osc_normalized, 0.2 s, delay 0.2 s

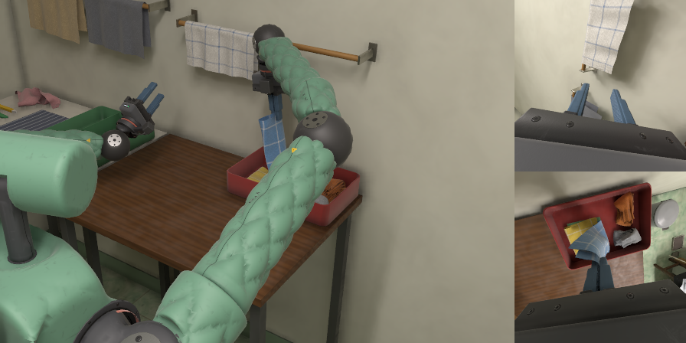R 938 84 247, 1 -15 -99, 0 -99 15, 2. L 839 444 265, 87 0 50, 50 0 -87, 40. Camera -357 -710 903, 73 48 -48, 56 -83 2

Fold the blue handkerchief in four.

[0.005, 0.076, -0.061, -0.013, 0.005, -0.001, 0.94, 0.001, 0.003, -0.002, 0.000, 0.000, 0.000, 0.27]
